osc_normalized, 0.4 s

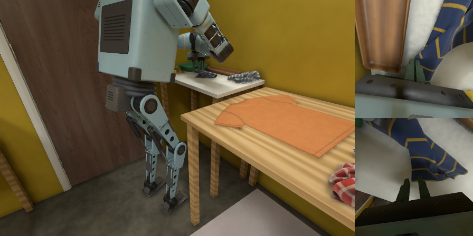R 426 10 846, 0 1 -100, 44 -90 0, 22. L 566 60 825, 0 0 -100, -96 27 0, 2. Base. Camera -597 -796 1127, 63 63 -44, 69 -73 -6

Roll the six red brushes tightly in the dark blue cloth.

[0.005, 0.002, -0.062, 0.000, 0.000, -0.082, 0.60, 0.000, 0.000, 0.000, 0.000, 0.000, 0.000, 0.95, 0.000, 0.000, 0.000]
